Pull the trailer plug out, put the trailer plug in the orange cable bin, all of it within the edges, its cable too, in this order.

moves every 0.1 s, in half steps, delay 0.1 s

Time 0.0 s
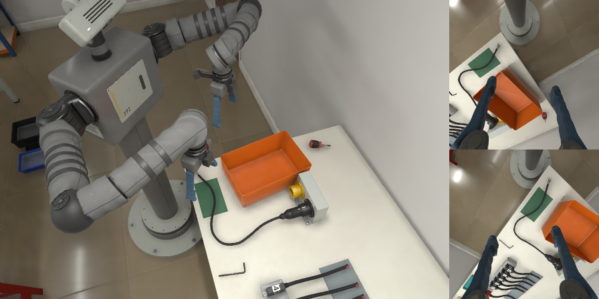C554 R470709371500600500544500590124e405656321 L488709445500600500544500590124e512654524

hold
R507502500501506498500
R517506500502514497494
R532512500503526495500
R543518501505536493492
R549520500504542491500
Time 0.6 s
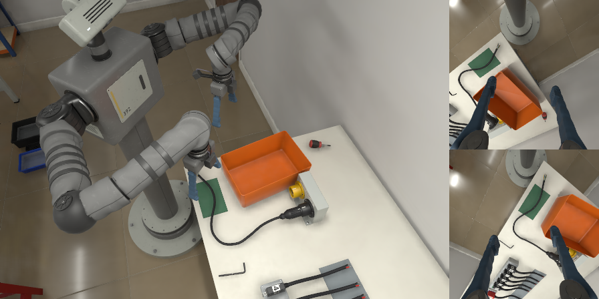C554 R474710371502600501552498585115e406658321 L488709445500600500544500590124e512654524

R553520498504544491497
R552520500504546491500
R552520500505546489496
R552520500505546489500
R549518500505546489497
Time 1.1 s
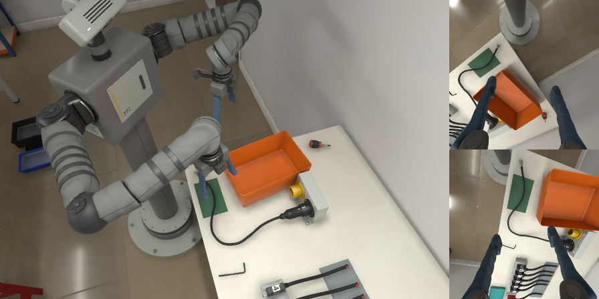C554 R484714371509600503577491564107e410663323 L488709445500600500544500590124e512654524

R549520500505546489500
R547518499505546489497e519536511
R547518499505546489500
R547518499505546489497
R547518499505546489500
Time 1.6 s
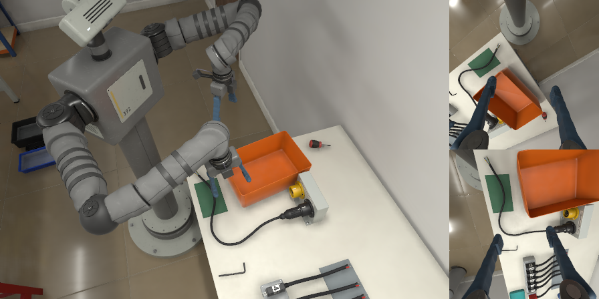C554 R495718371517599503592483534098e414670325 L488709445500600500544500590124e512654524

R547518499504546491496
R547518499504546491500
R547518499505546489497
R546518498505546489500
R546518498505546489497
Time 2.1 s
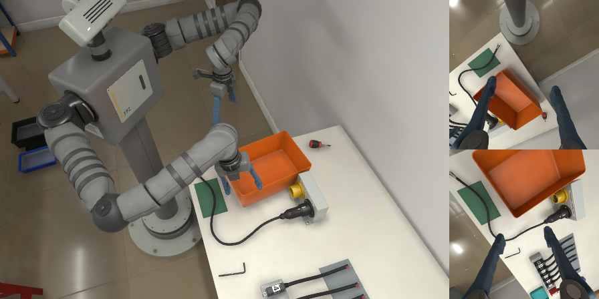C554 R504721371523597500597477505091e419675329 L488709445500600500544500590124e512654524

R547518499504546491500
R547518499504546491496
R550518498505546489500
R550518498505546489496e524506522
R550522498505546489500e526496523
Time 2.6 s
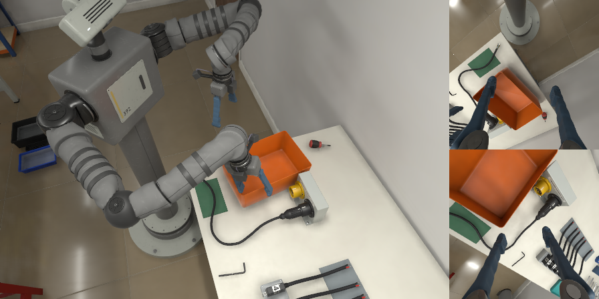C554 R513725371528596495591471471084e424680333 L488709445500600500544500590124e512654524

R551522497504546491496e527490524
R553526498504544491500e529492528
R556528497505546489500e531494532
R557530499504546488500e534496536
R557534499504546488496e536498540
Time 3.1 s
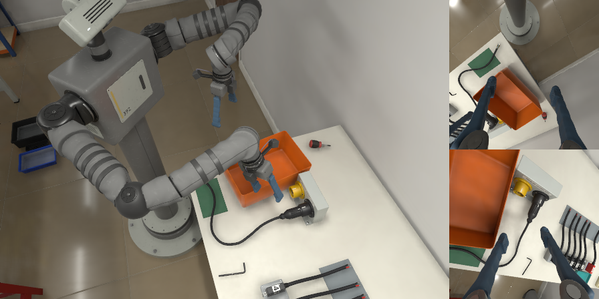C554 R526731370532594488572467439076e430678339 L488709445500600500544500590124e512654524

R557540499505546489500e538498544
R560544498505546489500e540500550
R560548498504546491500e542510559
R560552498504544491500e545512565
R553550498504540491500e540514562
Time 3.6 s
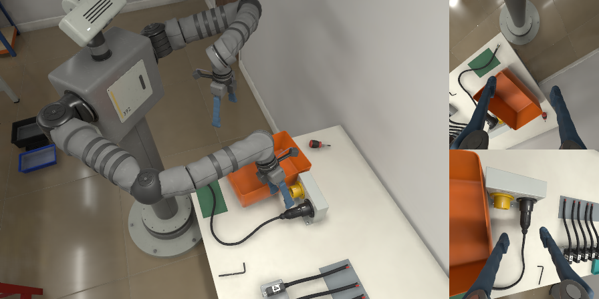C554 R538740370533592480546466418072e439678349 L488709445500600500544500590124e512654524

R543540498503532492497
R528526498502520494500
R516514499501510496500
hold
hold
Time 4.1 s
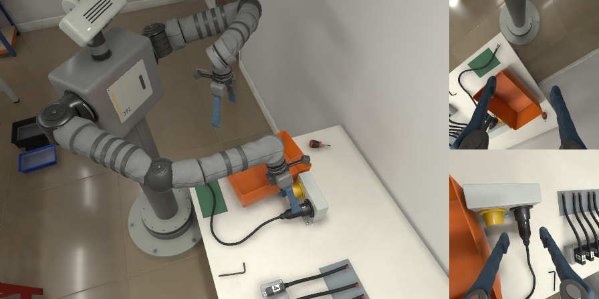C554 R545746370532592476529466410072e445681360 L488709445500600500544500590124e512654524

hold
R500500500
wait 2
R504508498
R506520495500500500493
R512540489
R518556485500500500487
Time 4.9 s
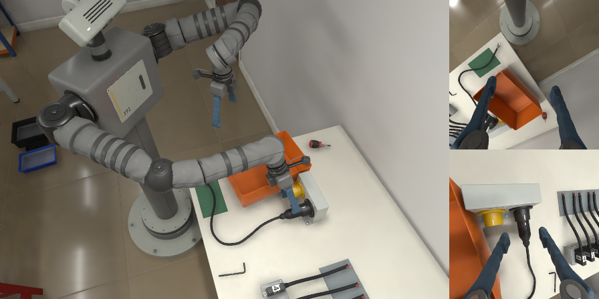C554 R546747370533591476528466410069e445682360 L488709445500600500544500590124e512654524

R520568482
R521568481
R519558484
R514542488498502499500
R507524493
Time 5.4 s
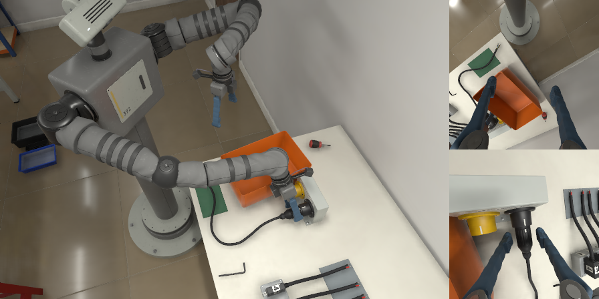C554 R549759366533591476529466410056e447689368 L488709445500600500544500590124e512654524

R502512497498500499497
R501504498
R500502500500500500460
R500500500500500500460
R500500500500500500463
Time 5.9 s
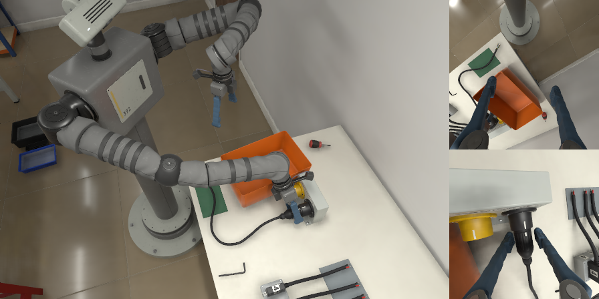C554 R551763365533591475528466410048e448690370 L488709445500600500544500590124e512654524

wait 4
R495502494500502500500
R489504488
R481506482
R471508475499504502500
R462508471
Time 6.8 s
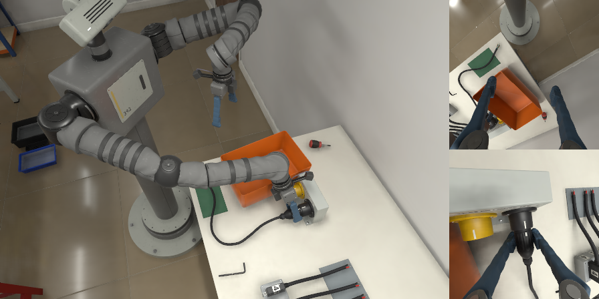C554 R551763365534591476528466410032e447691368 L488709445500600500544500590124e512654524

R455504471
R452502471
R449502469e470488438 L497498500
R451502468
R455500471
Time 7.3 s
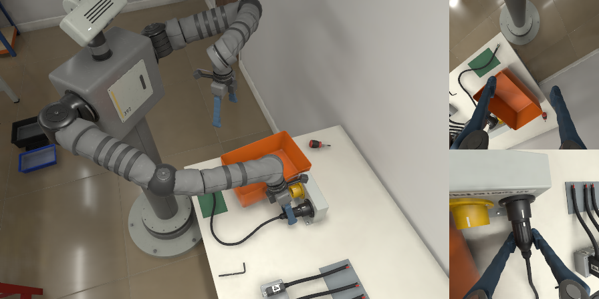C554 R545764363533591475528465410030e443691361 L488709445500600500544500590124e512654524

R461500472
L497500498
hold
R501488488
L500500500
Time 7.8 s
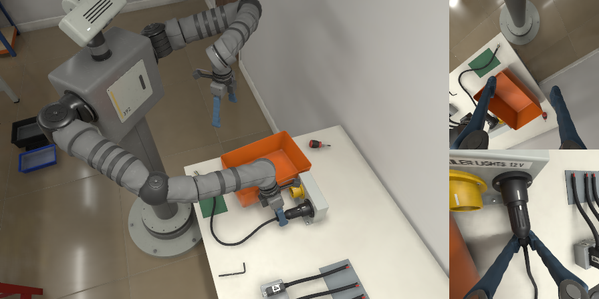C554 R539766360532591474527465410008e440690354 L488709444500600500544500590124e512654524

hold
R501492491501500498522
R502500497
R503504500502498497533
hold
L500500500
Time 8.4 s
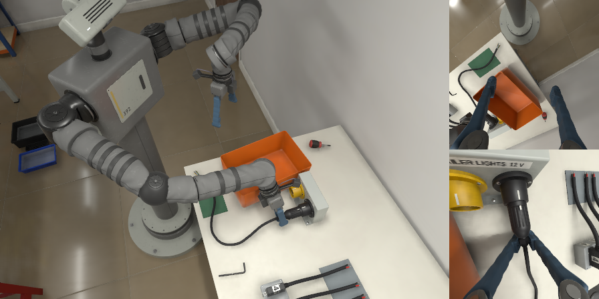C554 R539766360532591474527465410008e440690354 L488709445500600500544500590124e512654524

hold
hold
hold
R508502503
R518506505
R539510510500500500497
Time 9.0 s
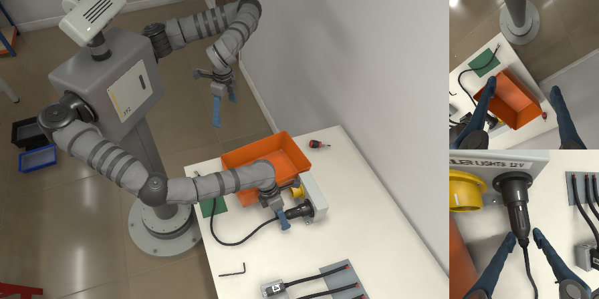C554 R539766360533591476528466410041e439691354 L488709445500600500544500590124e512654524

R558512514
R566514514
R560512512
R542508510
hold
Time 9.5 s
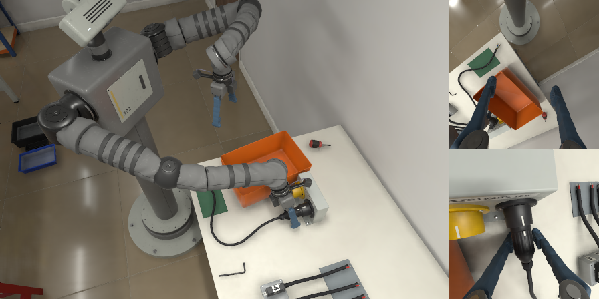C554 R550769363532592476528467410038e448692372 L488709444500600500544500590124e512654524

hold
hold
R503500500498500499462
hold
hold
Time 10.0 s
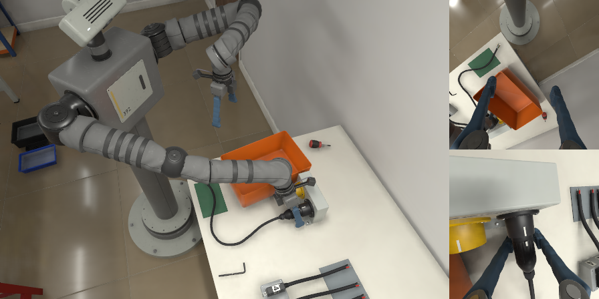C554 R553769364533591476528466410038e450692379 L488709444500600500544500590124e512654524

hold
hold
hold
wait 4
R496502495
R492502490
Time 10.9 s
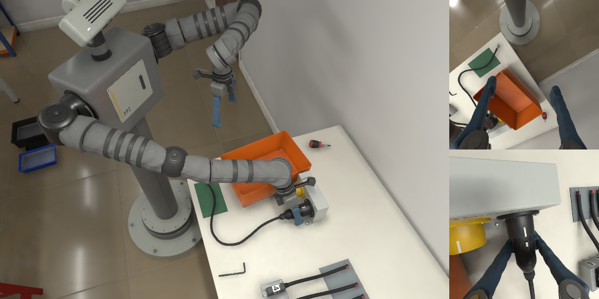C554 R553769364533591475528465410021e450692379 L488709445500600500544500590124e512654524

R486504485500502503500
R482504480
R478506480
R474506477500502500500 L497498500
R470506477
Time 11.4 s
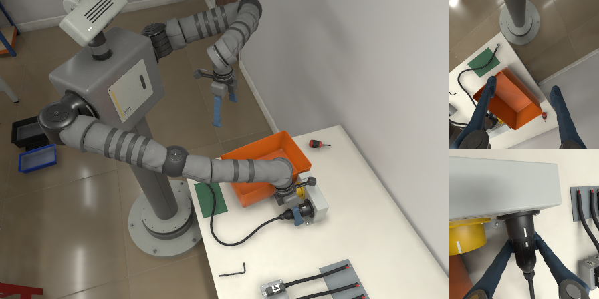C554 R553769364532591475528466410021e450692379 L488709445500600500544500590124e512654524

R472504478
R476502478
hold
R483498483502502497500
hold
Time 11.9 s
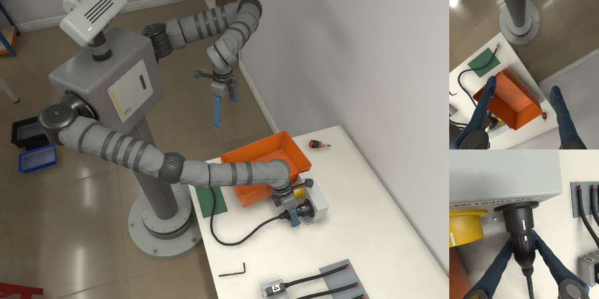C554 R550770362531592474528465411018e448693373 L488709445500600500544500590124e512654524

R485498482 L497500498
hold
R488496479
R487494474501500498500
R487494469500498497500
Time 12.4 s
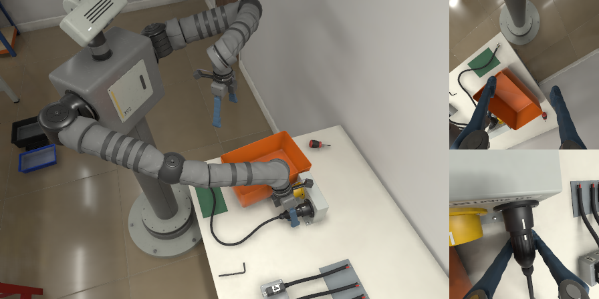C554 R550770362531592474528465410017e448693373 L488709445500600500544500590124e512654524

R486492468
R486494475502500497500
R485498490503504495500
R485500497506506495500 L496498499
R484502499
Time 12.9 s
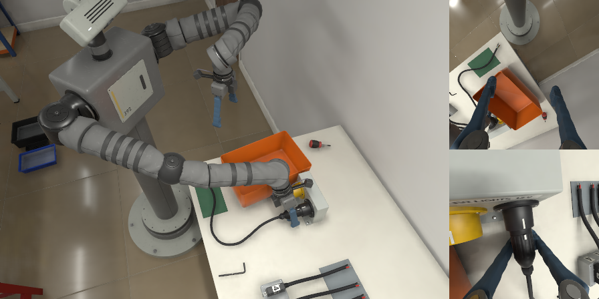C554 R550770362531591474528465411017e448693373 L488709445500600500544500590124e512654524

R484500491
R486494475500498497500 L497498500
R489490468497496498500
R493484468
R491486474
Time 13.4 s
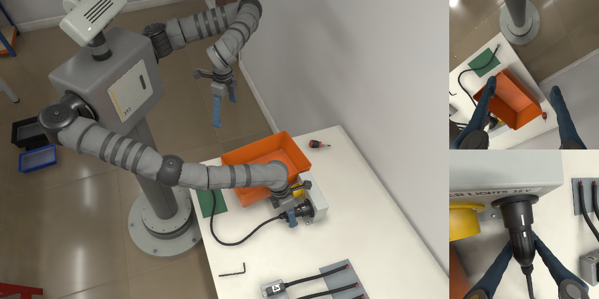C554 R549771361530592474528466410012e447693371 L488709445500600500544500590124e512654524

R493488483501502496500
R492488487503504495500
R491488489
L497498500
hold
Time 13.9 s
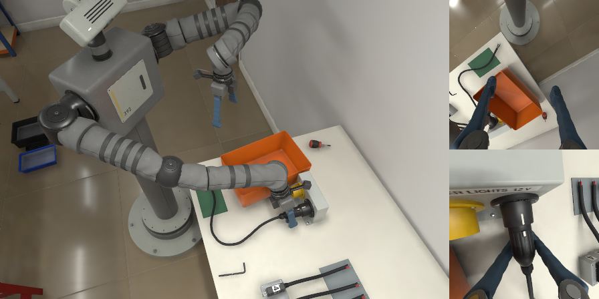C554 R548772361530592474528465410007e447693371 L488709444500600500544500590124e512654524

hold
R502478494
L497500500
hold
R501478496502500497524 L498500499
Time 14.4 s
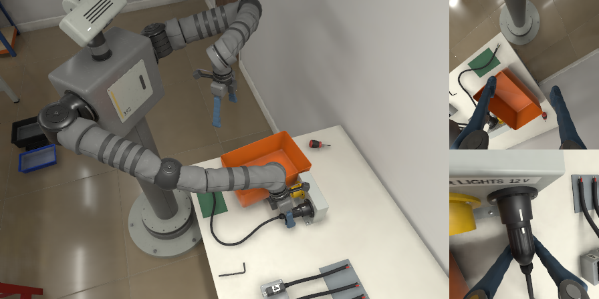C554 R547773360531591474527465410000e446694369 L488709444500600500544500590124e512654524

R497474500502498497500 L506502492498498499500
R493472507502496497538 L517506480496494499491
R491472509 L533510457492488501500
R493482510505498496524 L550516435489482502483
R493496503510498492500 L569524416484476501500
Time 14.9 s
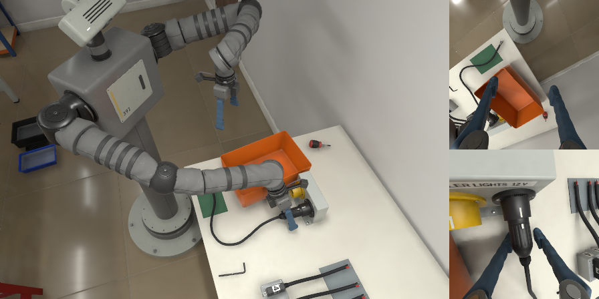C554 R546769361533591474528465411044e445692364 L491710440500600497540503592108e513655523

R490492503520496485500 L577526405483470500491
R485484504528494478500 L581528398480468501500
R480482503534494472497 L586528394480468501492
R480478503536492469500 L586528394478468499500
R478476504539492466500 L586528394478468499491
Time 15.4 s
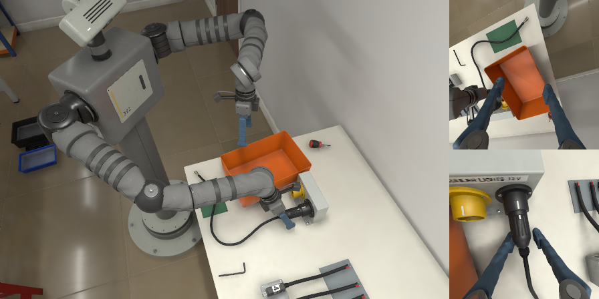C554 R544767362545589490527476407040e436694351 L508716420500599485520514597090e515661514

R478476504539492466500 L586528394478468499500e503548443
R478476504539492466500 L588528396478468499492
R482476502536492469500 L586530394478468499500
R484480501530494475460 L586534394478468499492
R490486500520496482500 L584542398478470499500
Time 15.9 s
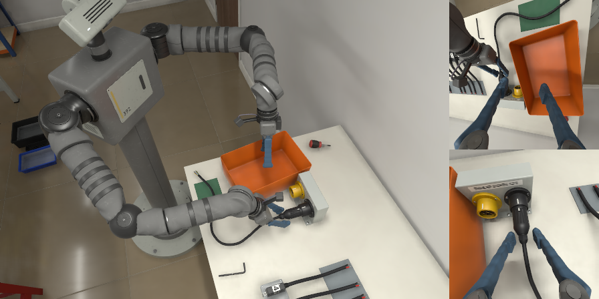C554 R539762363564576515529495404040e418704336 L526722399504596472497528596068e515670501

L581554403480472501500
L575570411481474499500
L567584418484476499495
L558590431487480498500
L549586441490484498500
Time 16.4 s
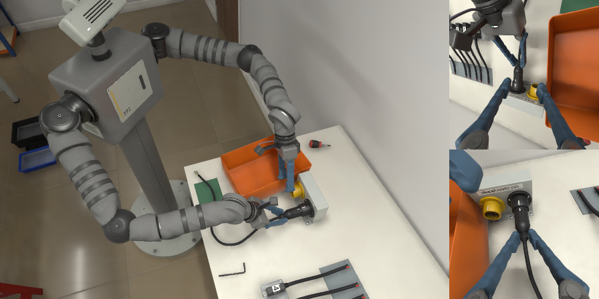C554 R538760363568571521530500404019e413708333 L542735380509592462479539590060e513680486

L537570458491488499500
L523550470494492498500
L513528485
L506512492497498498500
hold
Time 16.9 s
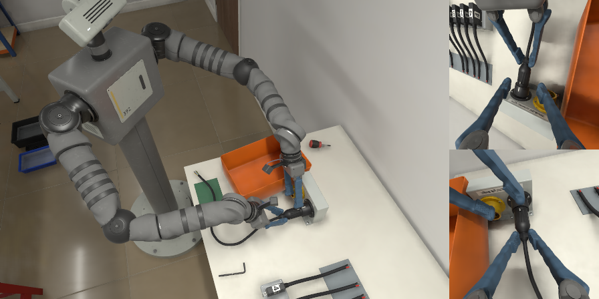C554 R538760363568571521530500404019e413708333 L548747373512590459474543586060e509688477

L500500500
hold
hold
L502510494500500500497
L504524488500500500493
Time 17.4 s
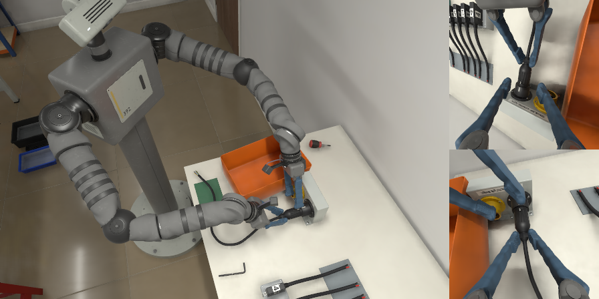C554 R538760363568571521530500404019e413708333 L548747372513590458474544586060e509688477

L506546477
L508564471500500500488
L510574465
L510576465
L509564470
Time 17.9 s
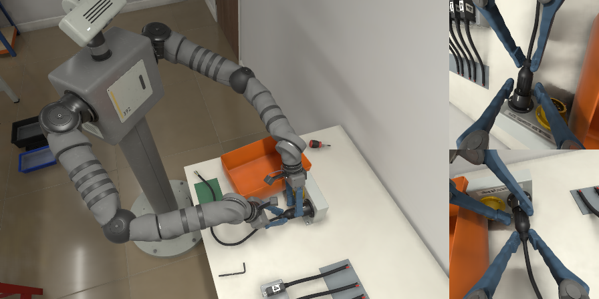C554 R538760363568571521530500404019e413708333 L550758367512590458474543586048e505692470

L506548477
L504530488
L503514495500498497497
hold
L501500498500500500460
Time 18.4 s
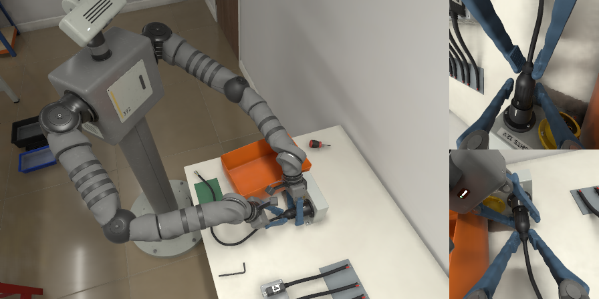C554 R538760363568571521530500404019e413708333 L551766364513590458473544586048e500696462

L500500500500500500460
L500500500500500500470
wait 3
R497500498 L493500495
R493502495 L487500491500502500500
R493502493 L480500486
R490504490499502502500 L473500483
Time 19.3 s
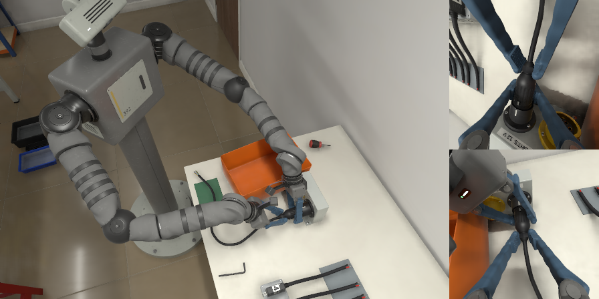C554 R538760363568571521530500404019e412708333 L551766364513590458473544586026e500696462

R485504490 L468500483
R482504490 L465500480
R481504489 L462500481
R479502488 L461500480
R484502489
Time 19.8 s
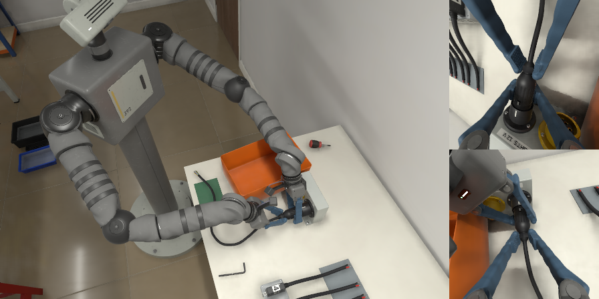C554 R538761363568571521529500404019e411708333 L551766364514590458474544586026e500696462

R498500496500500500500 L480498486499504502500
hold
R503500500 L486498488
hold
L488498489
R500498500501500498523 L489498492e495508497
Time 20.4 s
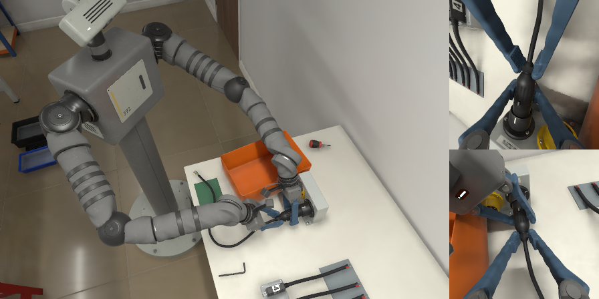C554 R535761361567572520529500404019e409708331 L547766362513590458473544586026e500697462

R493496503 L490498498500502500500
R486496502501498498500 L487498498
R481496499 L482498497
R478496497 L479498495
R474500492 L477500494
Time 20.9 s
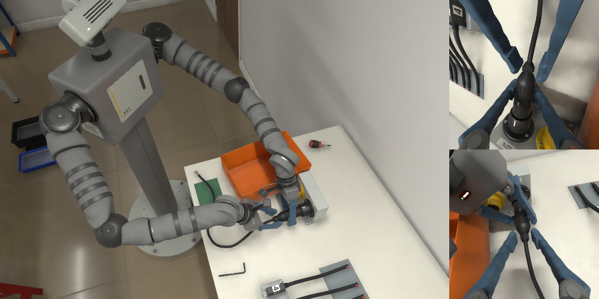C554 R532760361567571521530500404042e407708330 L545766362513590458474544586026e500698463

R474500492500500500500 L476498493
R477502494 L477500494
R479496495 L483500496
R477488494 L491500499
R465468490
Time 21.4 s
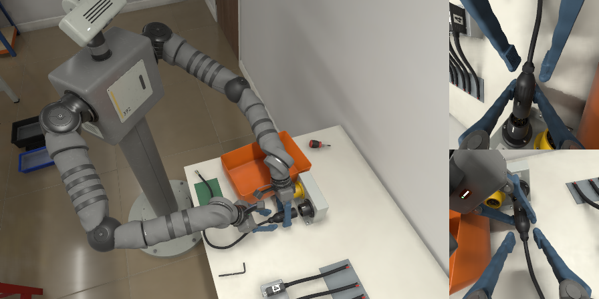C554 R528760359568571521529500404043e403708327 L541766360513590458474544586026e500698464

R447446482
R425428474
R408420467498500503500
R398420460498500506504
R391424453496500509500
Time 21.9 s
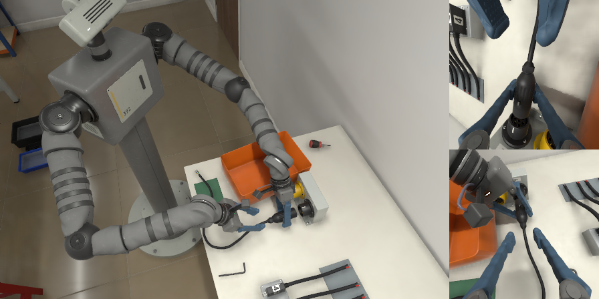C554 R514748355567571520529499404043e392702320 L541766360513590458474544586026e500699464

R387434445494500513508
R382444439492500514500
R379452435493498517506
R380458431492500519500
R380458431491500520504
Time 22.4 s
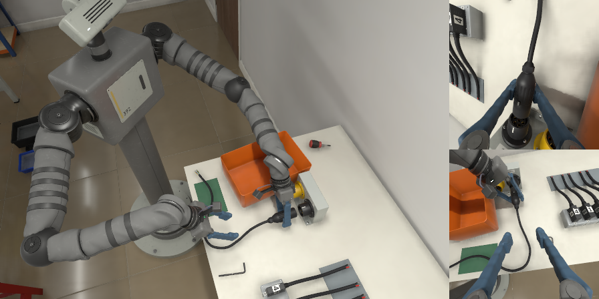C554 R490735342561577516529497404056e371690312 L541766360513590458474544586026e500699464

R380460428491500520500
R378460429491500520505
R377460428491500520500
R383462430492500519504
R388464434490500518500
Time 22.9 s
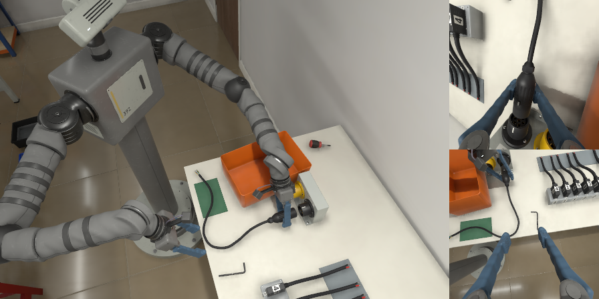C554 R465726327551586509529493404068e352679311 L541766360513590458474544586026e500699464

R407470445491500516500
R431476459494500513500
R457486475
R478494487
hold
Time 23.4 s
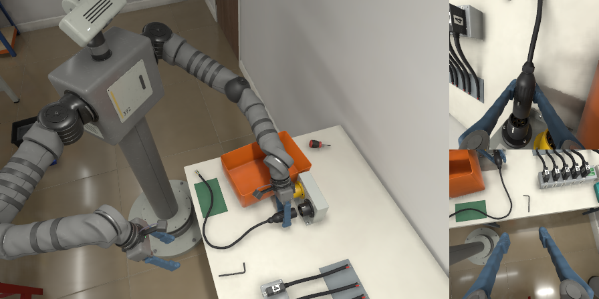C554 R450721318543590505529491405069e339674313 L541766360513590458474544586026e500699464

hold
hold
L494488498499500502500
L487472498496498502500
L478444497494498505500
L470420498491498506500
